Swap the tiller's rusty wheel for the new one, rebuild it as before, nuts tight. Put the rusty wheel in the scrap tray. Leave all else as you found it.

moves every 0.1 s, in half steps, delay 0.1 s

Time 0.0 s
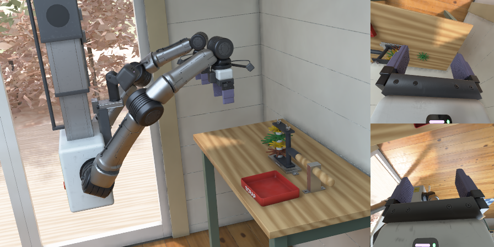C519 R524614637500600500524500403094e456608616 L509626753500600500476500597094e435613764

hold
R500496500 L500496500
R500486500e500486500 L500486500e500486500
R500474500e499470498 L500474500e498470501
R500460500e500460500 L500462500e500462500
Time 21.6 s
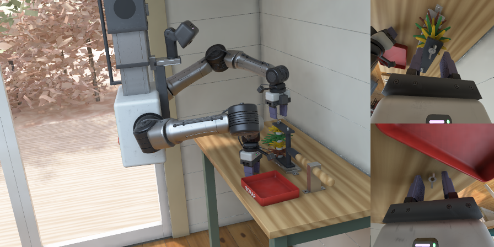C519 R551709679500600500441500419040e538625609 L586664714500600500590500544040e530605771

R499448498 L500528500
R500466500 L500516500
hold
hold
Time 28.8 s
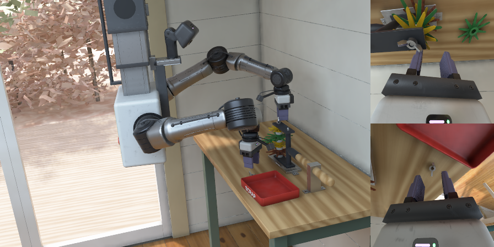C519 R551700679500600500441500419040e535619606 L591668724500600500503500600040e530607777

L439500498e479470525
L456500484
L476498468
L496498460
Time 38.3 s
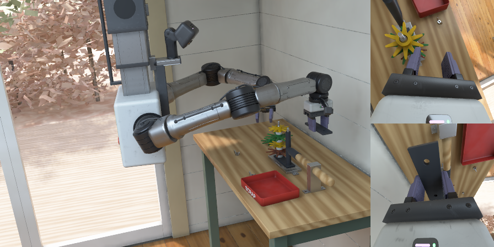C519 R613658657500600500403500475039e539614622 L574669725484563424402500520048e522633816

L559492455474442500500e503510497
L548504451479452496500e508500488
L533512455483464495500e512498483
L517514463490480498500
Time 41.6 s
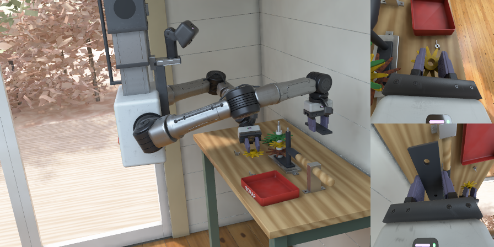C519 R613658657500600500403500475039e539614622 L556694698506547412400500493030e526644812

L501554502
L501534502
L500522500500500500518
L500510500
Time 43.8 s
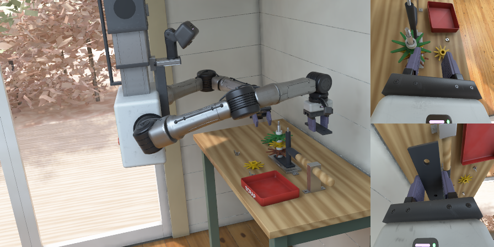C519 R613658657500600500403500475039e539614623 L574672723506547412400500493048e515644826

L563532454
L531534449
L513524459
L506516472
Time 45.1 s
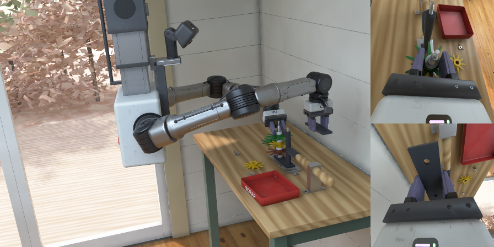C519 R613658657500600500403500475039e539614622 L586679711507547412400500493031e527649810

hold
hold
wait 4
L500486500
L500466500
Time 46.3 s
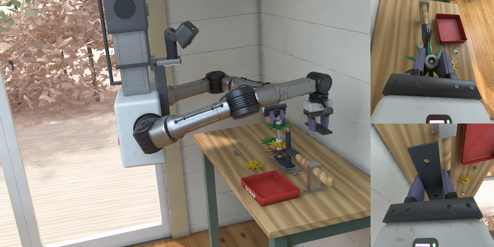C519 R613658657500600500403500475039e539614622 L586665711507547412400500493031e526643811

L490422510
L478460523
L457504542
L443538559
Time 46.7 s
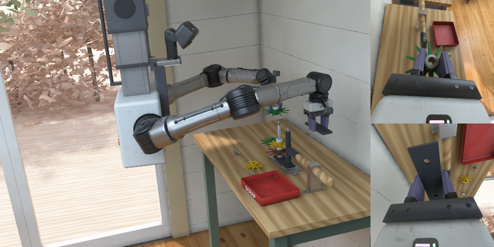C519 R613658657500600500403500475039e539614623 L583651715507547412400500492031e524635813

R500500500 L436560564
L439570562
L448580553e450534553
L455588546
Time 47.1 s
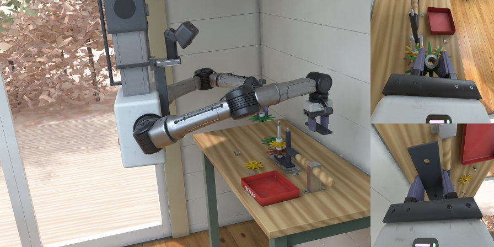C519 R613658657500600500403500475039e539615623 L569665728507547412400500492031e513642828

L465596536
L475604526
L486606514
L495604507
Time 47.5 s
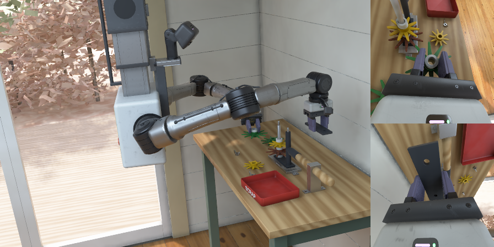C519 R613658657500600500403500475039e539615623 L562686735507547412400500493031e505652836

L498586501
L500562500e501524494
L501540502e504514492
L501524502500500500518
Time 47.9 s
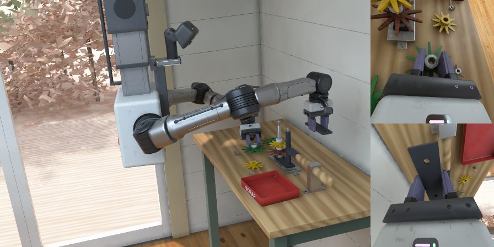C519 R613658657500600500403500475039e539614623 L562703736507547412400500493031e504662835

L499512498
hold
L500502500
hold
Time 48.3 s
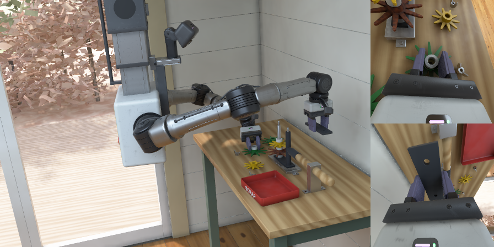C519 R613658657500600500403500475039e539614622 L562706736506546412400500493037e504664834

hold
hold
hold
L501480502
L503458500
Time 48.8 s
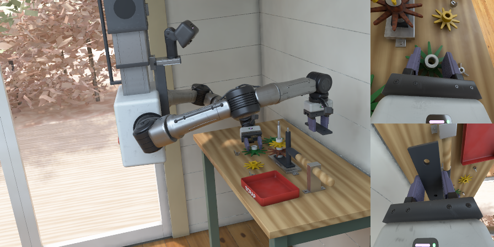C519 R613658657500600500403500475039e539614622 L562706736506546412400500493049e504664834

L518436493
L535424480
L555434460
L571454445
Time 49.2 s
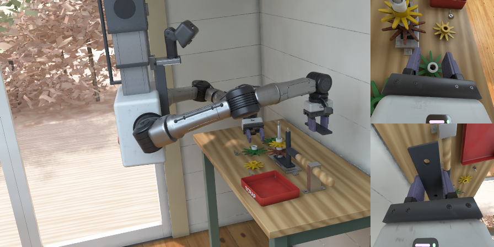C519 R613658657500600500403500475039e539614622 L566693734507547412400500493049e507658833

L578472431e569482429
L574486430e565488424
L555498438e548500435
L533510448e532508451
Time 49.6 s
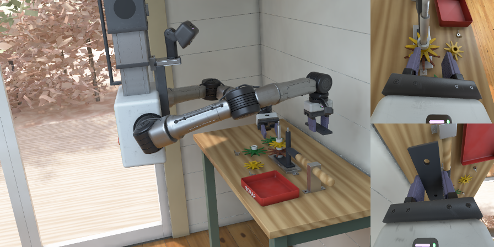C519 R613658657500600500403500475039e539614623 L582686720506547412400500493049e521655818

L515514462e521508465
L505514475e511506481
Le505506491
L500504497
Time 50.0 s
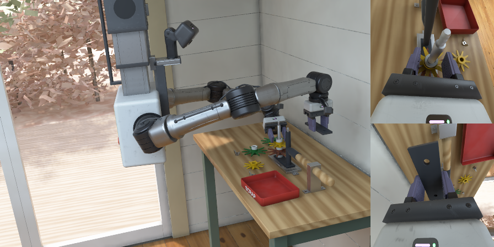C519 R613658657500600500403500475039e539614623 L586688711506546412400500493049e526656810

hold
L500502500502500499460
L498500501500500500460
L500498500500500500460
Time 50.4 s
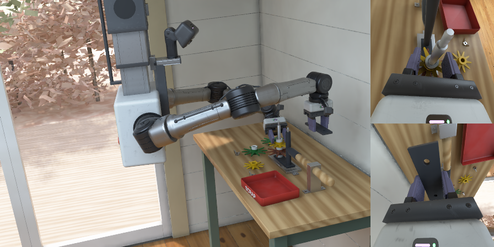C519 R613658657500600500403500475039e539614622 L586689711507547412400500493049e526656810

hold
L500500500500500500461
hold
hold
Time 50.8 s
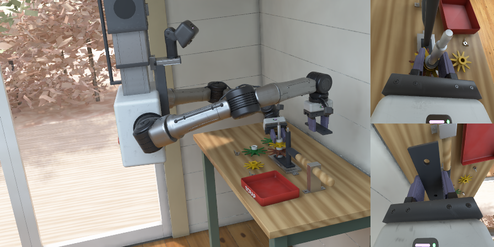C519 R613658657500600500403500475039e539614622 L586688711507547412400500493031e526656810

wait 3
L500486500
L500470500
L502444499
L502424499
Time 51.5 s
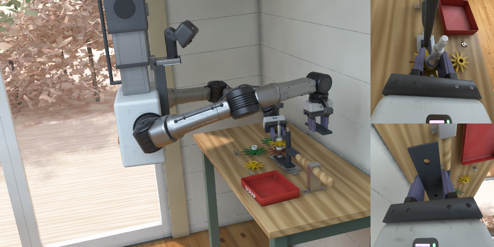C519 R613658657500600500403500475039e539614622 L586686711507547412400500493031e526655810

L500406500
L500398500e500436500
L500398500
L503406503
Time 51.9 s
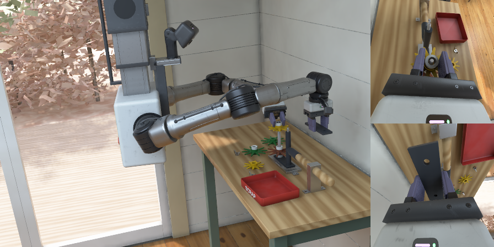C519 R613658657500600500403500475039e539614622 L586666711507547412400500492031e526643811

L513438513
L527478524
L544518539
L557546552
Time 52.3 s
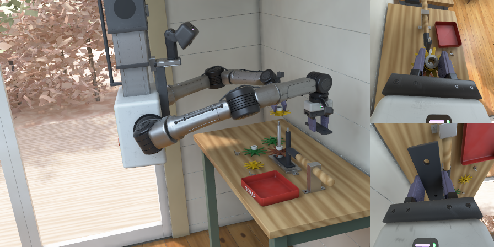C519 R613658657500600500403500475039e539615623 L589653714507547412400500493031e526637810

L560564555e510558490
L557570552
L551580547
L544586542
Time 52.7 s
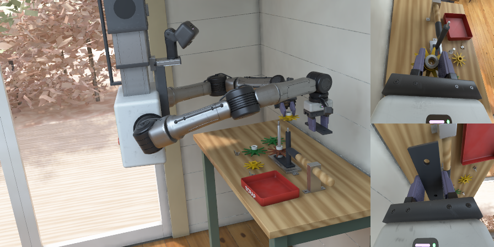C519 R613658657500600500403500475039e539614623 L602665725506547412400500493031e528648807

L531594529
L519598518
L509600508e502546480
L504596502
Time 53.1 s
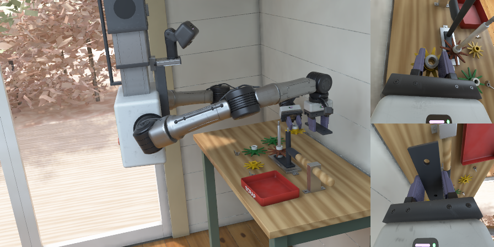C519 R613658657500600500403500475039e539614623 L609686732506547412400500493031e530660802

L502578499
L499556498
L500534500
L501520502500500500517
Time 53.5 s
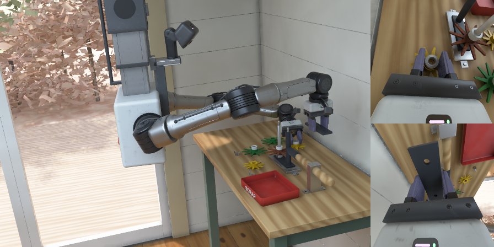C519 R613658657500600500403500475039e539614622 L609703732506547412400500493031e530669799

L500510500
hold
L500502500
hold
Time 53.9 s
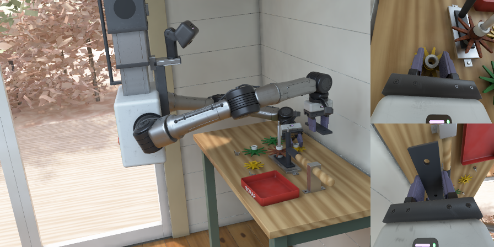C519 R613658657500600500403500475039e539614622 L609706732506547412400500493041e530670798

hold
hold
hold
L498482501
L493464501
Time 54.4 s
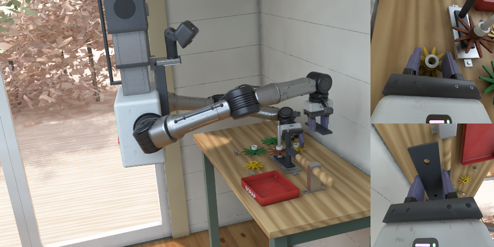C519 R613658657500600500403500475039e539614622 L609706732506547412400500493048e530670798

L472452494
L448450483
L426458472
L417472461
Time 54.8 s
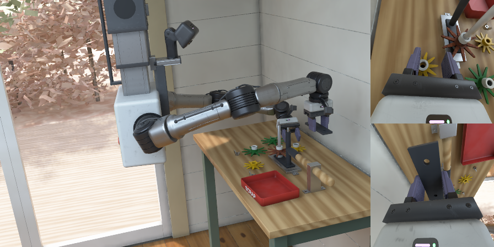C519 R613658657500600500403500475039e539614622 L603696730507547412400500492048e527666806

L426490447
L444506434
L468518438
L488522450e515504475
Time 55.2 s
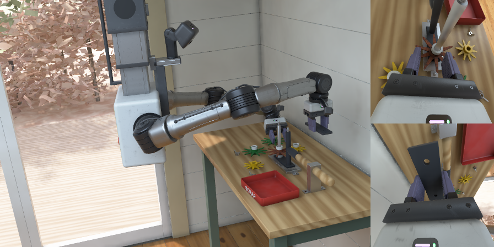C519 R613658657500600500403500475039e539614622 L588694719507547412400500492048e523664813

L499518467
L504510479
L502506490
hold
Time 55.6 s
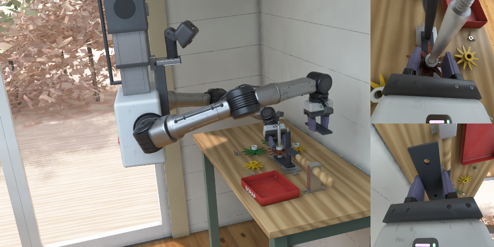C519 R613658657500600500403500475039e539614622 L586697711507547412400500493048e525665809

hold
L498500501500500500460
L500500500500500500460
L500500500500500500460
L500500500
L500500500500500500460
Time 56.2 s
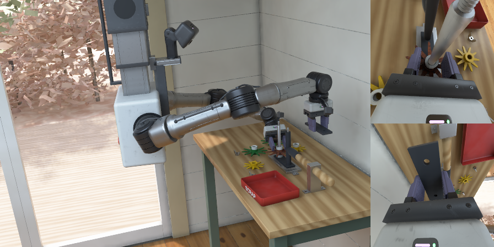C519 R613658657500600500403500475039e539614622 L586697711506547412400500493042e525666809

L500500500500500500463
hold
hold
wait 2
L500486500
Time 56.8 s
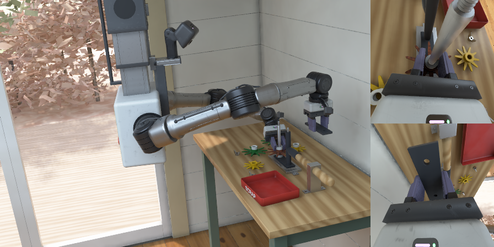C519 R613658657500600500403500475039e539614622 L586697711506547412400500493031e525666809

L500466500
L501440502
L501418502
L502402499
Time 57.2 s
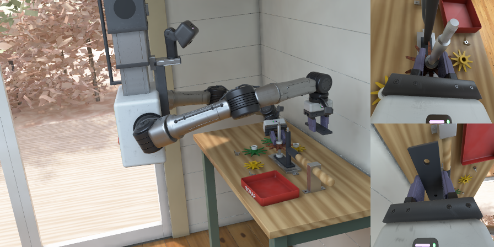C519 R613658657500600500403500475039e539614622 L586688711507547412400500492031e526662810

L502392499e507432502
L500388500
L500390500
L498392494
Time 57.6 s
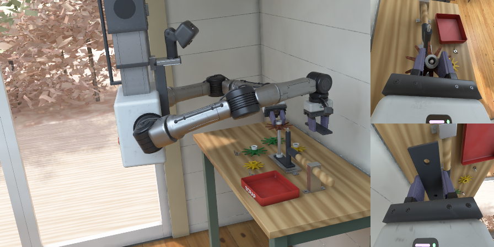C519 R613658657500600500403500475039e539614622 L586665711507547412400500492030e527648811

L495396484500498500500
L489422458500496500500
L480454431500496500500e515450462
L474490411500496500500
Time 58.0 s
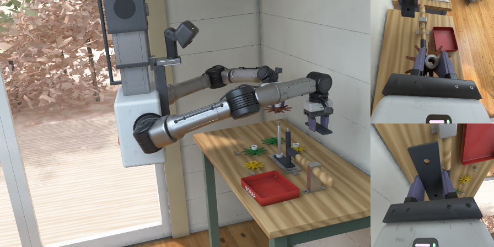C519 R613658657500600500403500475039e539614622 L585646704508547412400500491030e528636808

L470516403500494500500
L471534400500494500500
L472542405499494498500
L471548407499494498500
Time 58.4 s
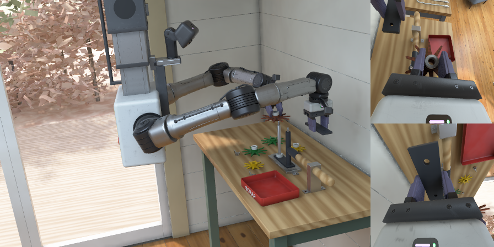C519 R613658657500600500403500475039e539614622 L578650683512547413401500487030e532630796

L473554409500494500500e515468426
L473556409500494500500e512460416
L474556413500492500500e506450405
L475560415500492500500e500452395
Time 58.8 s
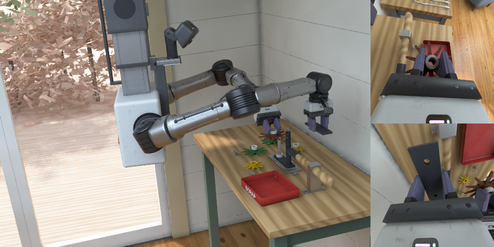C519 R613658657500600500403500475039e539614622 L572662663516547413402500482030e535624780

L477564418500494500500e496466390
L477568421500494500500e494486391
L479572427502494499500e495504399
L482580440500496500500e498526414
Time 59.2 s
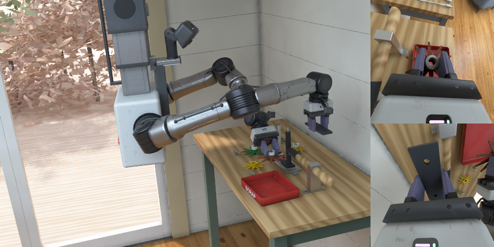C519 R613658657500600500403500475039e539614623 L567676645520547414403500478030e535618757

L486584454500496500500e501542435
L494570477
L499550493
L501528502
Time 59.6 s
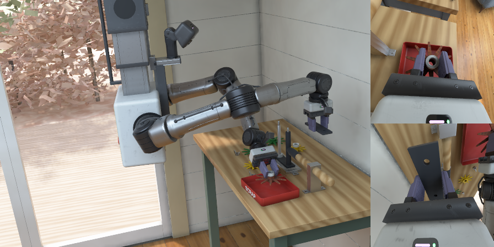C519 R613658657500600500403500475039e539614622 L564692637522547414403500475030e535626743

hold
hold
hold
hold
L498516501
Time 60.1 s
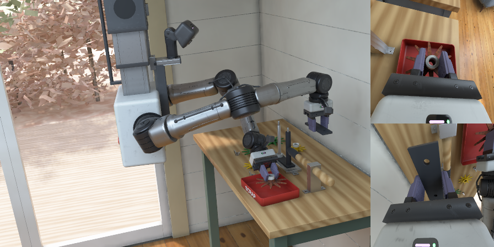C519 R613658657500600500403500475039e539614622 L564695637522547414403500476030e536629743

L498534501
L497540500
L498534501
L500526503
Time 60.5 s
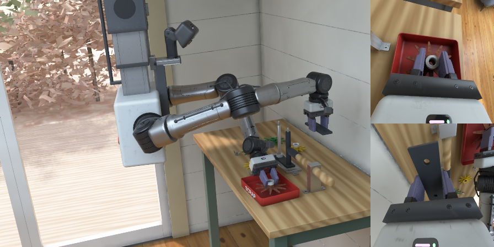C519 R613658657500600500403500475039e539614622 L564701637521547414403500476030e537633742

L501518502500500500512
L500510500
hold
hold
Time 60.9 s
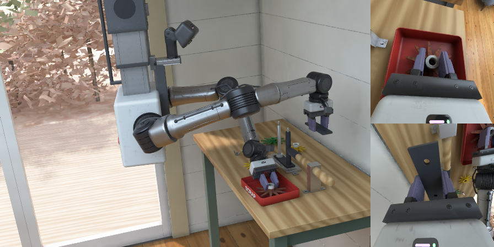C519 R613658657500600500403500475039e539614622 L564704637522547414403500476030e537637742

hold
hold
hold
hold
L500486500
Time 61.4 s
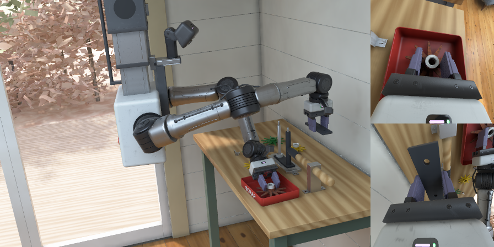C519 R613658657500600500403500475039e539614622 L564705637521547414403500476042e537637742

L500476500500500500460
L500484500500500500460
L500496500500500500460
hold
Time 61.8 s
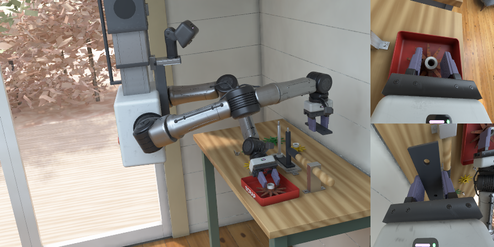C519 R613658657500600500403500475039e539614622 L564702637521547414403500476042e537634742

L500498500500500500464
hold
L500500500
hold
